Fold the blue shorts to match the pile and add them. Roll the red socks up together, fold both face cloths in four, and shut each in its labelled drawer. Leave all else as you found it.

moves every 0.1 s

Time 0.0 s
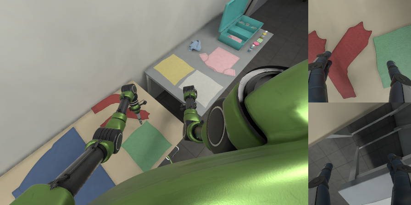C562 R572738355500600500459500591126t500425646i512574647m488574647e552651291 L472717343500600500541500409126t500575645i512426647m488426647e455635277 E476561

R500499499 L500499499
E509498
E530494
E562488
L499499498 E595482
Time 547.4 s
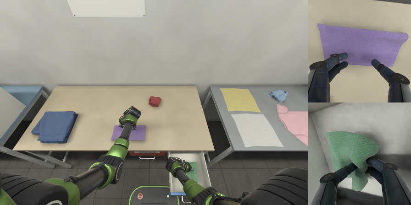C552 R566771297528596500404528501006t500488642i512512644m488511644e557657246 L453723364500600505400500501055t500537646i512464646m488464646e455650277 E500552

R506489499
R506488499500500502500
R506487499i500482493m500484493
R506487499500500502500
R506487499t500522489
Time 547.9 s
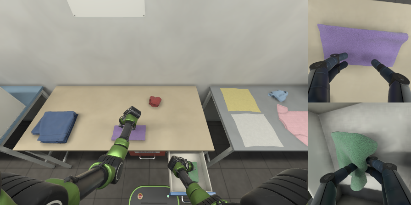C552 R568767297525597500403525500006t500488642i512512644m488511644e559657240 L453723364500600505400500501055t500537646i512464646m488464646e455650277 E500552

R506488499i500482492
R504491499m500483493
Rt500522488
hold
hold
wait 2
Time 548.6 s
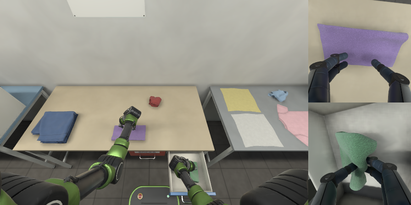C552 R569764297525597500403525500006t500488642i512512645m488511644e561657236 L453723364500600505400500501055t500537646i512464646m488464646e455650277 E500552

R504495500500500501500
R508490499
R511486499500500502500
R512484498
R513484499500500502500
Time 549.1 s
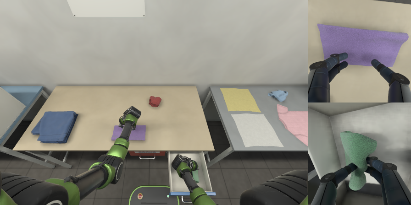C552 R572759297523597500403523500006t500488642i512512645m488511644e562657232 L453723364500600506400500501055t500537646i512464646m488464646e455650277 E500552

R513484499
R513484499500500502500
R513484499
R514485499
R515487499500500501500
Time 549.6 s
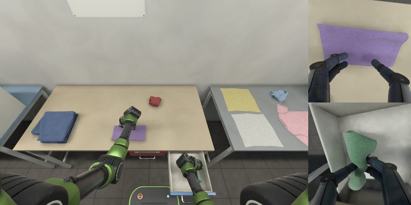C552 R578753297520598500402520500006t500488642i512512645m488511644e561656226 L453723364500600505400500501055t500537646i512464646m488464646e455650277 E500552

R515489499
R516490499500500501500
R515490500500500501500
R516490500500499501500
R516489499500500501500
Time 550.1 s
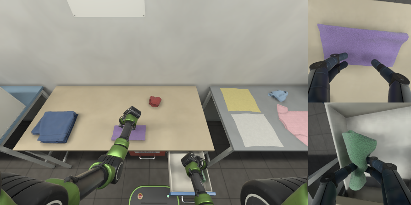C552 R584750297518598500402518500006t500488642i512512645m488511644e559655223 L453723364500600505400500501055t500537646i512464646m488464646e455650277 E500552

R515490499500500501500
R511492499500500501500
hold
R502498499
hold
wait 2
